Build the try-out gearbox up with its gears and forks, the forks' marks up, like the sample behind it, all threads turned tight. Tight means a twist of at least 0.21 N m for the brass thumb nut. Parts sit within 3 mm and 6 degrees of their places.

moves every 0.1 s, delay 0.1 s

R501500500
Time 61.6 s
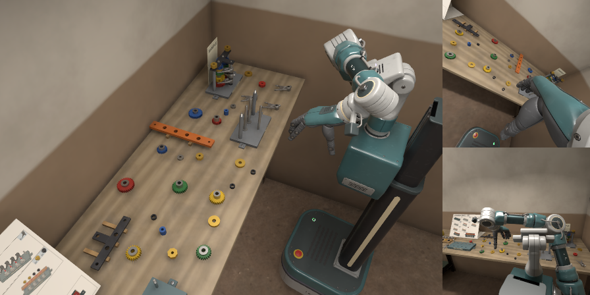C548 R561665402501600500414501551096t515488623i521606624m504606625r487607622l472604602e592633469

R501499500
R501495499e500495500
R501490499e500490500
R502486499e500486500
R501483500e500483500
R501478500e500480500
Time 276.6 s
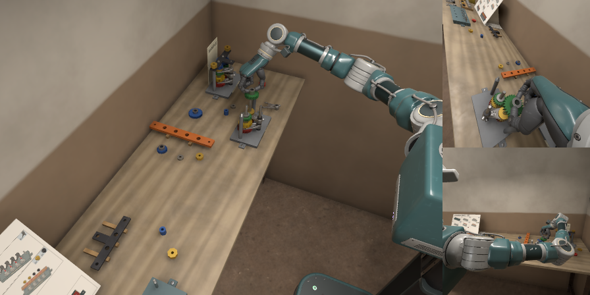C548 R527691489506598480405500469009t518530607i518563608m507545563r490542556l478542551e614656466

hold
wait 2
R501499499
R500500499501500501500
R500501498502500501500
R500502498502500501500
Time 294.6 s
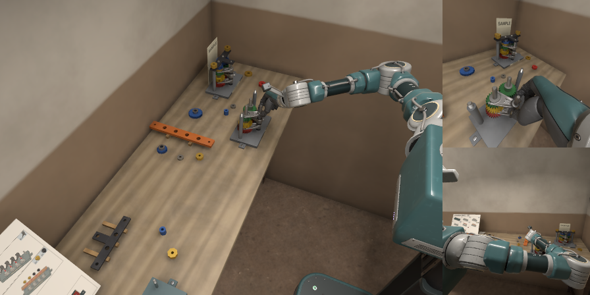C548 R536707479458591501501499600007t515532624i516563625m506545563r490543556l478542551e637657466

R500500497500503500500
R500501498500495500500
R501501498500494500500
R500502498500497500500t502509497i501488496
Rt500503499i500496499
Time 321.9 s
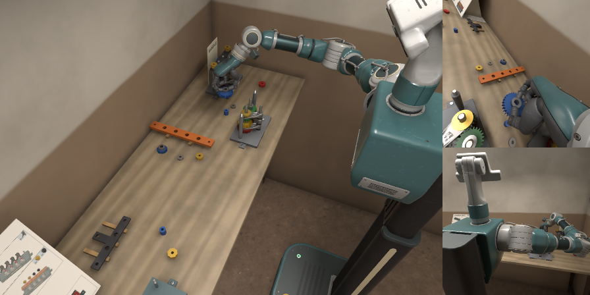C548 R505694495505598481403500475009t518530607i518563608m506545563r490543556l478541551e603660504

R549487484499486500500e539485504
R539491487500488499500
R526497491500492499500
R514502495499496500500
R506504498499498500500
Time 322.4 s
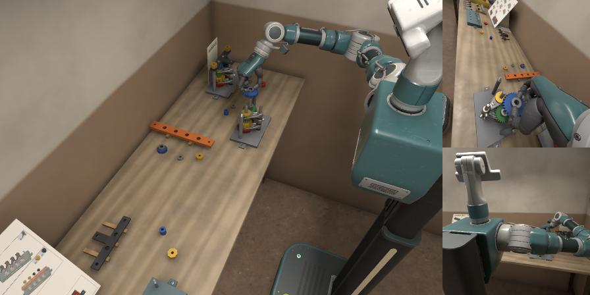C548 R526690489509598482410500456009t518530607i518563608m506545563r490543556l478541551e622652506

R502503499
R501502498
R500502498
R500502499
hold
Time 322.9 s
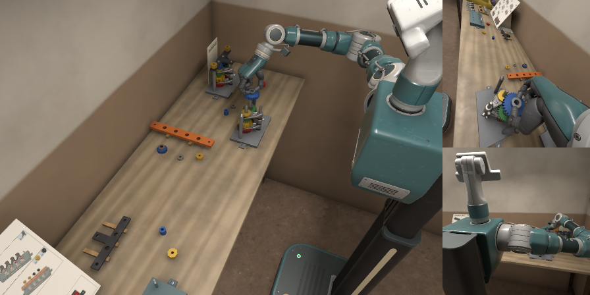C548 R527692489509598482411500455009t518530607i518563608m506545563r490543556l478541551e624652506

R501500499
R501500498
hold
hold
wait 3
R500501499499500500500
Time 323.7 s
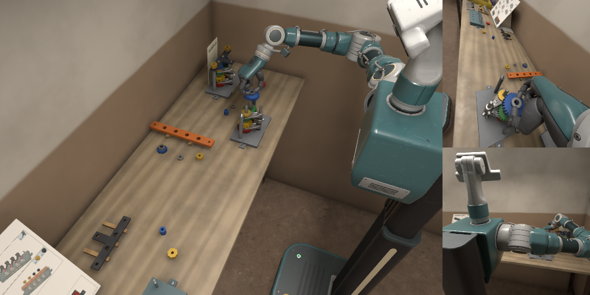C548 R527693489509598482411500455009t518530607i518563608m506545563r490543556l478541551e624652506

R499503500
R499504500499500500500
R500503499
R501503498
R501502498
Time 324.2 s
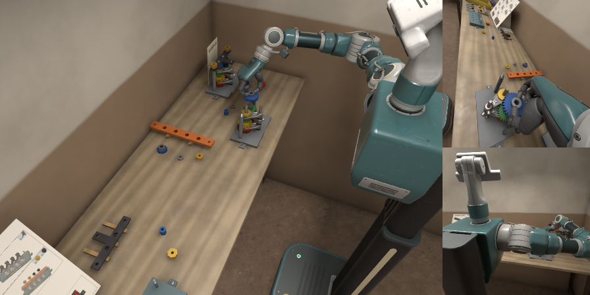C548 R526695489509598480411499455009t518530607i518563608m506545563r490543556l478541551e623653505

R501501498
R500501499
R500502499
R501503499
R501502498
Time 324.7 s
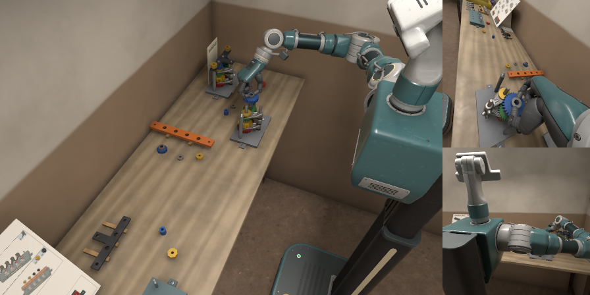C548 R526697489509598480411499455009t518530607i518563608m506545563r490543556l478541551e623654505

Rt500511494
hold
hold
R500504499
R500510499
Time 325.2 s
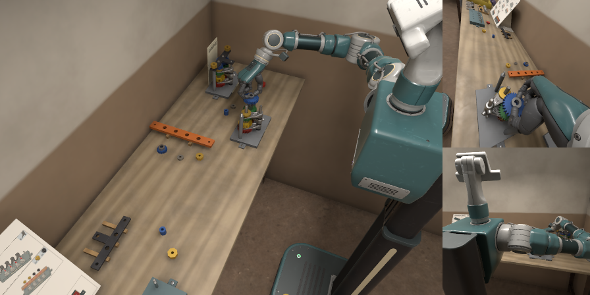C548 R526697489509598480411499455009t517530606i518563608m506545563r490543556l478541551e623654505

R500512498
R500510498
R500508499
R501507499t501509496i502491496
Rt500503499i500497499
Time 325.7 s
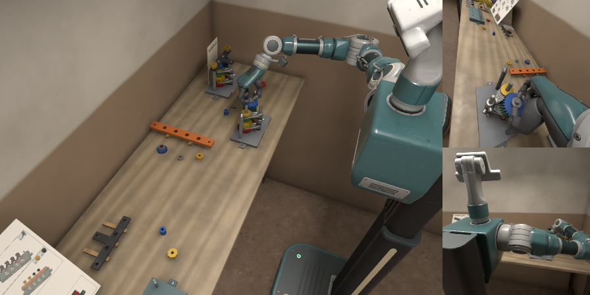C548 R526703489509598480411499455009t517530606i518563608m506545563r490543556l478541551e623656505

Rt500499500i500501500
Rt500498500
Rt500497501i500502500
Rt500497500i500502500
Rt499496500i499504500
hold
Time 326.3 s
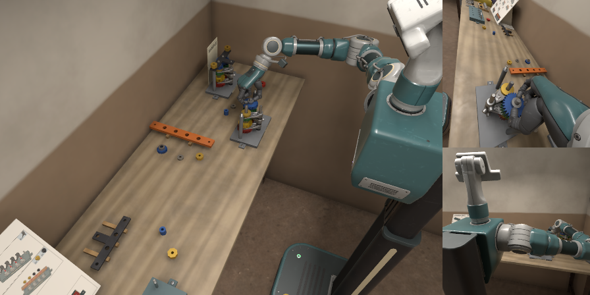C548 R526704489509598480411499455013t517527607i518565609m506545563r490543556l478541551e623656505

Rt500499500m500499504r500498502l500499502
hold
Rr500499502
Ri500500499r500500502l501500502
hold
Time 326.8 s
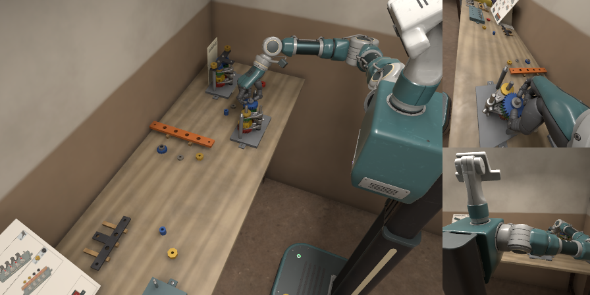C548 R527704489509598480411499455016t517525607i517569608m506544567r490542558l478540553e623656505

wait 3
R500500498
hold
hold
Rt500501500
hold
hold
R500487498
R497476497500501500500
R481477491500504500500m500500503r500500502l500499501
R462489483500507500500m500500505r500500503l500498503
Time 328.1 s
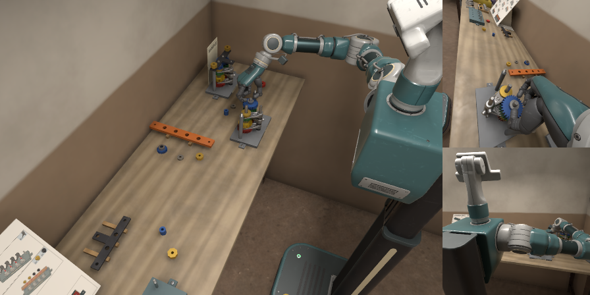C548 R526699489509598480410499456015t517526607i517569608m506544567r490542559l479540554e623655505

R448503477500510500500m500500505r500500503
R442511475500511500500m500500504l501499502e451518492
R441515474500511500500r500500502l501500502
R442515474500512501500m500500502
R442515474501512501500r500500502
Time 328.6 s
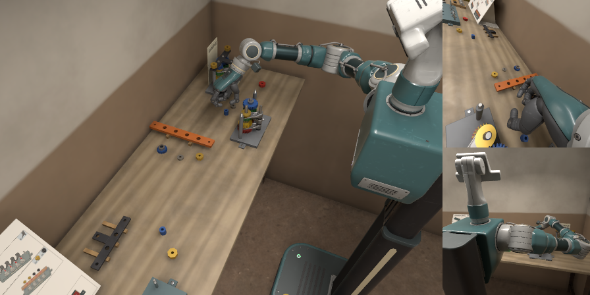C548 R500701479507597478404500471015t517526607i517569608m506544573r490541563l479538558e600664502

R441515474501512501500r500499501l500501501
R441516474501511500500r500499501
R441516474501511500500r500499501
R443516475501511501500
R447517477501511501500
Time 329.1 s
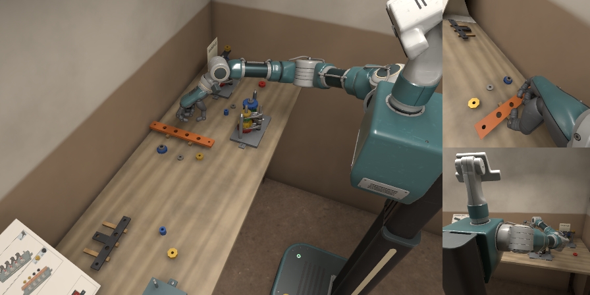C548 R469709465503598478400501491015t517526607i517569608m506544574r490540565l479539559e573669488

R458519481501509501500
R469520486501507501500
R484518493
R494514497500502501500
R500509499
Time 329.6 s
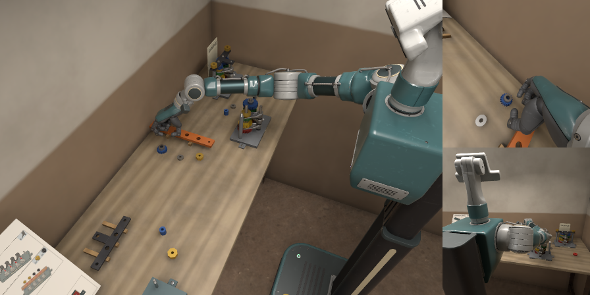C548 R448718457500598479400501504015t517526607i517569608m506544574r490540566l479539559e555670473

R501505499
hold
hold
hold
R495504494
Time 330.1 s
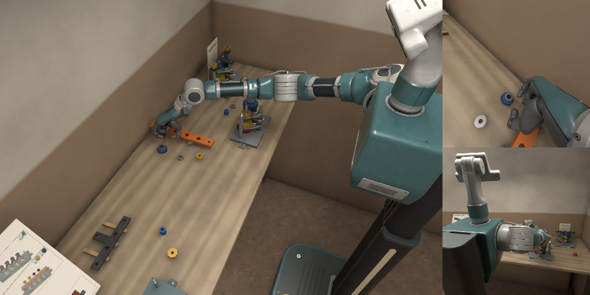C548 R448721457499598478400500505015t517526607i517569608m506544574r490540566l479539559e555671472

R490509490501500500500
R488513488
R490514490
R494512494
R498508498
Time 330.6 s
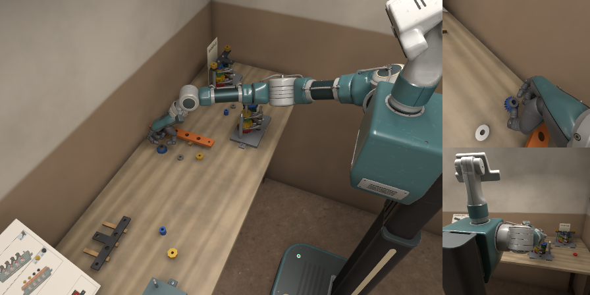C548 R443726453499598479400500505015t517526607i517569608m506544574r490540566l479539559e550671466

hold
hold
R501499498
hold
R501500498
R501502498
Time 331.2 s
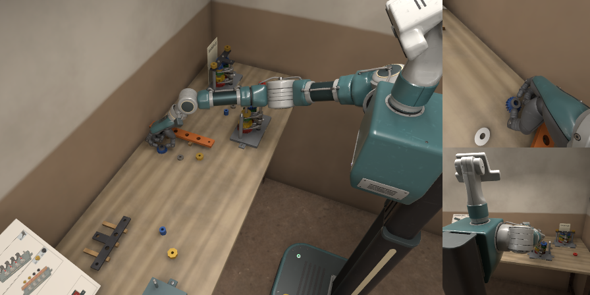C548 R443729453499598479400500505015t517526607i517569608m506544574r490540566l479539559e550671464

R502504498501500500500
R502505498
R501505498
R501505499
R502499499
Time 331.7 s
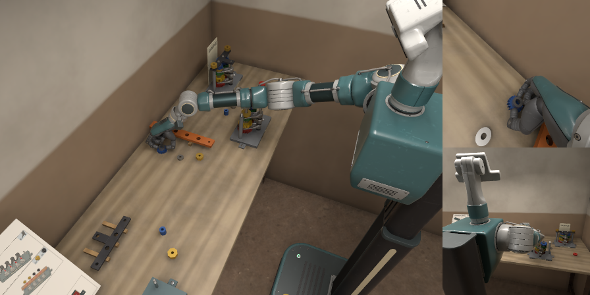C548 R443731453499598480400500505015t517526606i517568607m506544574r490540566l479539559e549672463

hold
R501499499
hold
hold
hold
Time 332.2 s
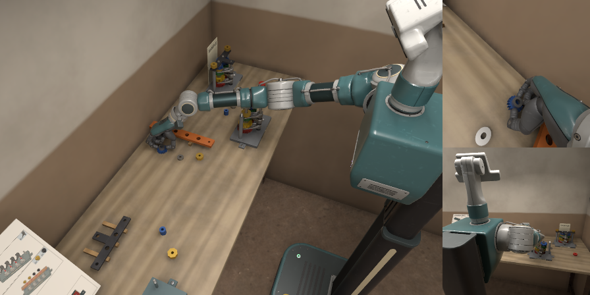C548 R443731453499598480400500505015t517526607i517568607m506544574r490540566l479539559e549672463

Rt500504500i500496501
Rt501505500i501495500
R501498498i500498500
Rt500503498i500497498m500500499
Rt500506496i501493496m500500497r500500497l500500498
R501499499t501510495i502489495
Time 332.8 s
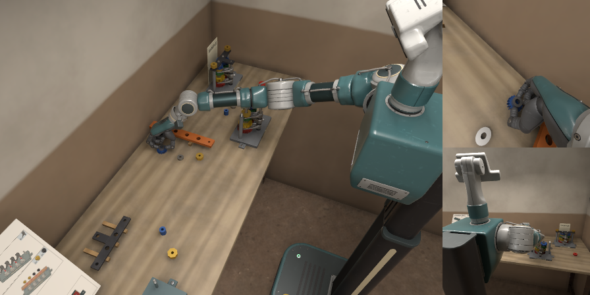C548 R443731453499598480400500505012t517528607i517566608m506544574r490540566l479539559e549672463

Rm500500497r500500497l501500497
Rt502512495i502490496m500500497r500500497
Ri502489496m500500497l501501498
Rm500500497r500500497l500500498
Rm500500497l500500498
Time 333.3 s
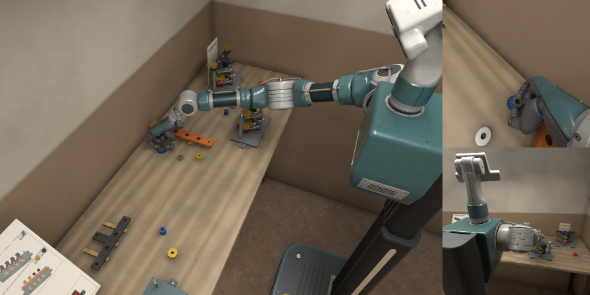C548 R443730453499598480400500505011t517529607i518565607m506544569r491540561l479540556e549672463

R502495499m500500497r500500497l500500498
R505484499500499500500
R513472502500497500500m500500497r499501498l500501498
R531466508500494500500
R548467514500491500500
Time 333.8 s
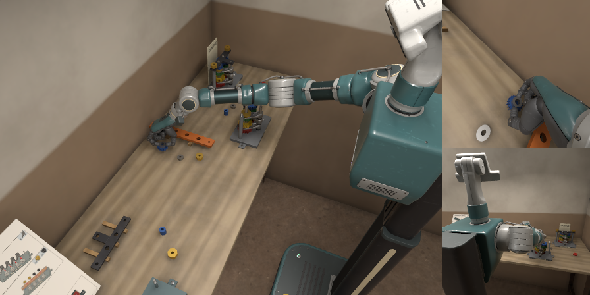C548 R445725453499598480400500503011t517528607i518565608m506544565r490540558l479540553e552672467

R558468518499489500500m500501499r500501499l500501499
R559468517499488500500
R559468517500488499500e545490537
R558468516500487499500t501512495i501490496r500502499e545486533
R559468517499487499500
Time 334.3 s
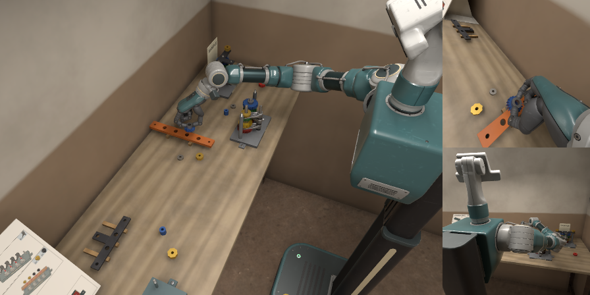C548 R472708462502598480401499485009t518530606i518563607m506545563r490542556l478542551e576671489

R559468517499488499500
R559467517500488499500
R558468517500488499500
R557470517499488499500
R553476516499489499500
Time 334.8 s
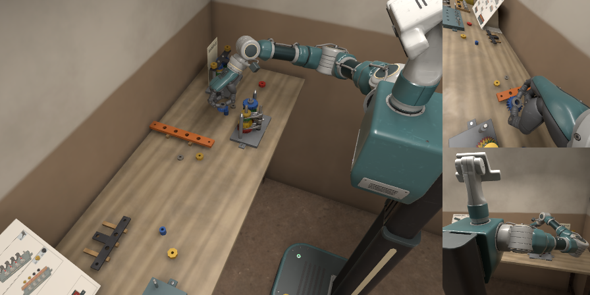C548 R503692472507598481407500464008t518531607i518564608m506545563r490543556l478542551e600662502

R543491513500491499500i502489494
R531504509500493500500
R516511504
R505512500
R500509498
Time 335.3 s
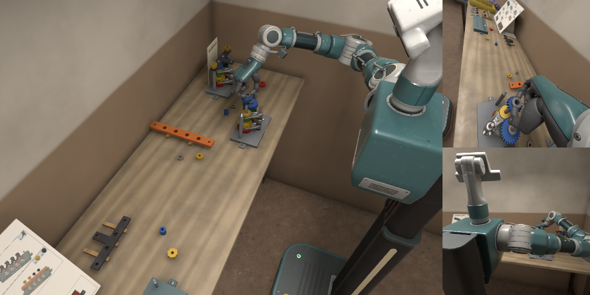C548 R522688479509598482412499452008t518531607i518564608m506545563r490543556l478542551e617656505

R500505499500500499500
R501503499
R501502499
R500502498
R500501499
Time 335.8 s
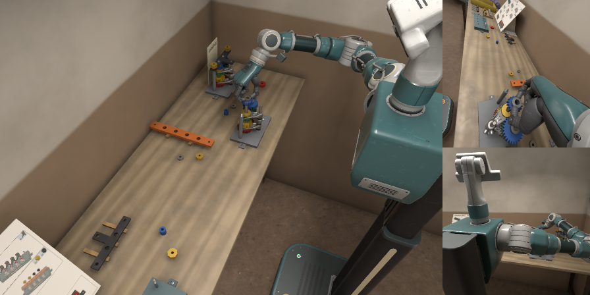C548 R523692479511598482412500452008t518531607i518564608m506545563r490543556l478542551e618657505

R500501499
R501500499
hold
hold
hold
hold
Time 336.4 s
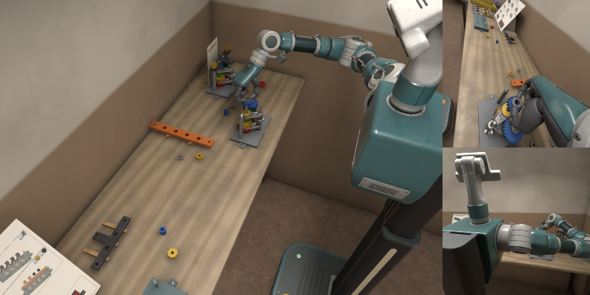C548 R522692479510598482412500452008t518531607i518564608m506545563r490543556l478542551e618658505

R500500498500501500500
R500500498501503500500
R501501499501503500500
R501500499501503500500
R500501499500503500500
R500501498500503500500
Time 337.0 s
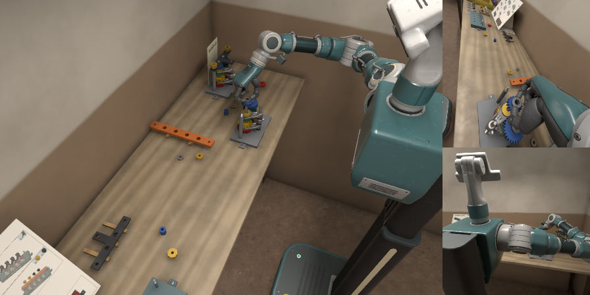C548 R522693479510598482411501455008t518531607i518564608m506545563r490543556l478542551e619657505

R501501498501504500500
R501500499501504500500
R501500499501503500500
R500501499500503500500
R500502498500502500500
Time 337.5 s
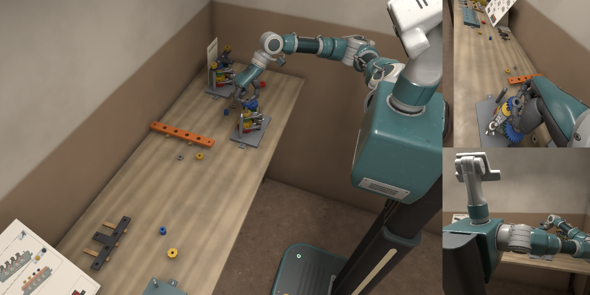C548 R522694479509598482408501461008t518531607i518564608m506545563r490543556l478542551e620657505

R500503499
R501502499
R501502499
R501501498
R500502498
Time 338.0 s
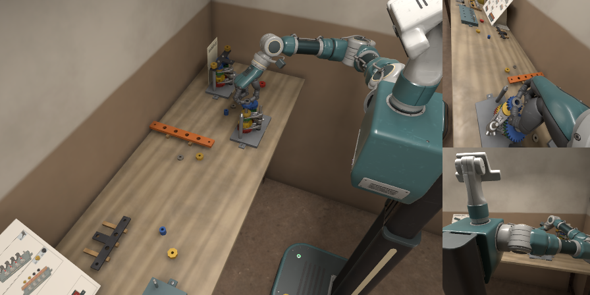C548 R522696479509598482407501463008t518531607i518564608m506545563r490543556l478542551e621657505

R500503498
R500504499
hold
hold
hold
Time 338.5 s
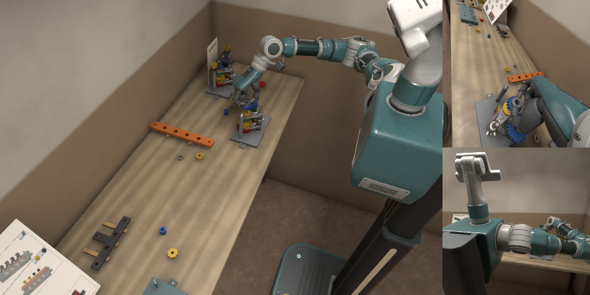C548 R522697479509598482407501462008t518531607i518564608m506545563r490543556l478542551e620657505

R501504498
R501509498
R501512498
R501511499
R501508499
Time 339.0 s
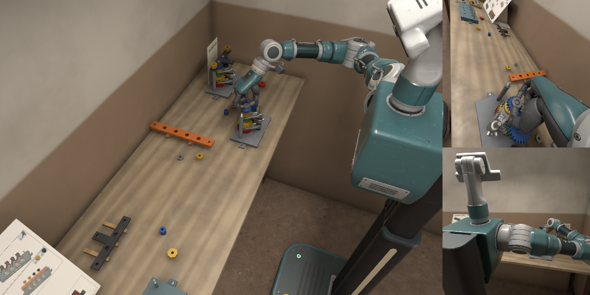C548 R522701479509598482407501463008t518531607i518564608m506545563r490543556l478542551e621658504

R501507499t501508496i502491496
Rt500503499i500497499
Rt500499500i500501500
Rt500498500
Rt500498500i500502500
Rt500497500i500502500
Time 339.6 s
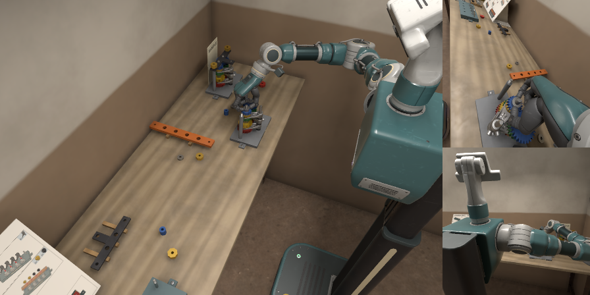C548 R522704479509598482407501462011t518529607i517566608m506545563r490543556l478542551e621659504

Rt500497500i500503499
hold
Rm500499505r500499502l500500502
Rm500498507r500498506l500499503
R500500498m500498507r500498504
Rm500500506r500497504l501498505
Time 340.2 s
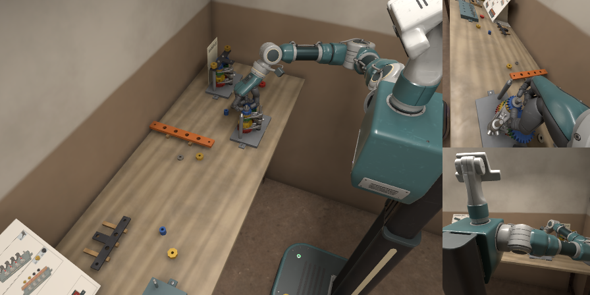C548 R523704479509598482407501463015t518526607i517569607m506543567r490542558l478541553e621659504

Rm500501504r500498504l500499503
Rm500501503l500500503
Rl500500502
R501498498r500501502
R501492498
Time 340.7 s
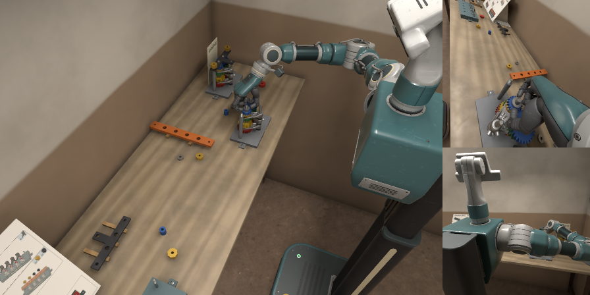C548 R522704479509598482407501463015t518526607i517569607m506544574r490539564l478540558e621659504

R500487499l501500501
R500484499e499493502
R501486498r500500501e500493502
R501491498l500499500
hold
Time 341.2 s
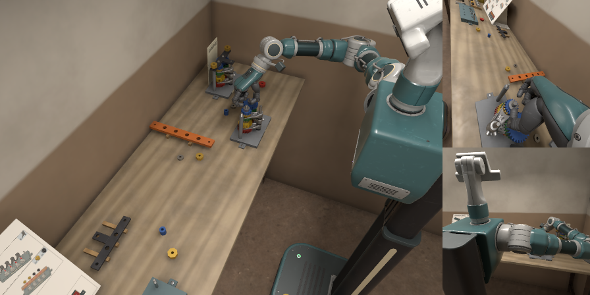C548 R522698479509598482407501463015t518526607i517569607m506544574r490540566l479540559e621657505

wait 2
Rt500499501i499501503m500500501
Rt500494508i499508511m499501512
Rt500481516i501522517m498509532
Rt500472516i503531513m499538546
Rt500470507i505523505m501559536
